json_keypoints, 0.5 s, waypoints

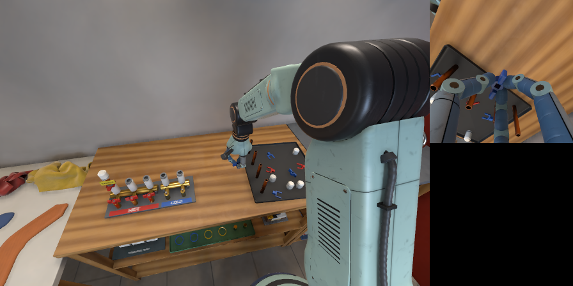R 465 23 1003, 0 -1 -100, 99 13 0, 11, tips 0 -18 146, 8 5 145, -11 6 146. Base. Head -11 45. Camera 50 195 1561, 69 -13 -71, -18 -98 0
{"arm": {"points": [465.7, 23.6, 1123.4, 450.1, 20.7, 1003.4, 480.7, 24.9, 1003.3], "thumb": [0.0, -18.2, 146.5], "index": [8.2, 5.2, 145.2], "middle": [-10.8, 6.4, 146.1]}, "base": [0.0, 0.0, 0.000], "head": [-0.184, 0.787]}

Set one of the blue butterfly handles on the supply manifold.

{"arm": {"points": [422.5, 218.1, 1114.2, 411.6, 216.7, 994.3, 431.6, 217.8, 994.1], "thumb": [0.0, -1.9, 138.5], "index": [-4.3, -3.3, 137.3], "middle": [4.8, -8.9, 134.1]}, "base": [0.1, 0.1, 0.000]}
